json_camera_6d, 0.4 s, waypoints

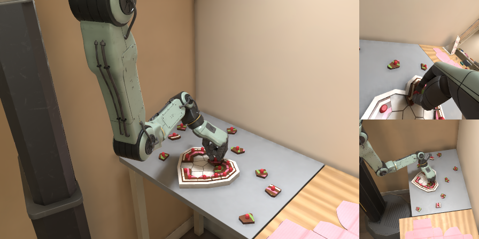R 137 144 1435, 4 86 52, 95 12 -27, 0, tips 20 43 148, 22 71 150, 9 54 76, -13 51 68. Camera 1719, -4 -85 -52
{"arm": {"position": [0.137, 0.144, 1.435], "rotation": [0.297, -0.503, 0.812, 0.954, 0.122, -0.273], "gripper": 0.000, "thumb": [0.020, 0.043, 0.148], "index": [0.022, 0.071, 0.150], "middle": [0.009, 0.054, 0.076], "ring": [-0.013, 0.051, 0.068]}}

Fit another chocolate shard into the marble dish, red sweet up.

{"arm": {"position": [0.140, 0.146, 1.437], "rotation": [0.284, -0.504, 0.815, 0.958, 0.115, -0.263], "gripper": 0.001, "thumb": [0.020, 0.042, 0.148], "index": [0.022, 0.072, 0.150], "middle": [0.009, 0.054, 0.076], "ring": [-0.013, 0.051, 0.068]}}
